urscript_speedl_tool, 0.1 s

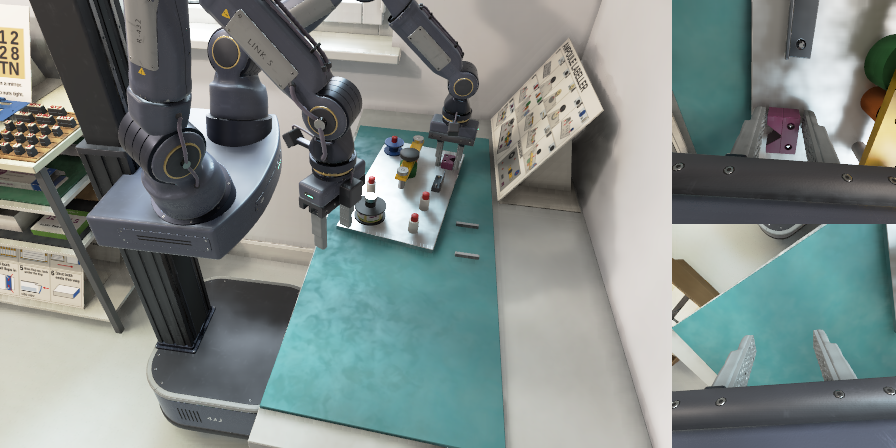R -6 524 588, 0 100 0, 61 0 79, 57. L 287 677 1020, 0 100 0, -93 0 36, 36. Base. Camera 714, 0 66 75, 100 0 0

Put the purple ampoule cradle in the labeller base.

speedl(in_tool([0.000, 0.000, 0.000, 0.00, 0.00, 0.00]), a=5) # right
rq_move(122) # right
speedl(in_tool([0.001, 0.000, -0.131, 0.00, 0.00, 0.00]), a=5) # left
rq_move(162) # left
set_base([0.000, 0.000, 0.00])
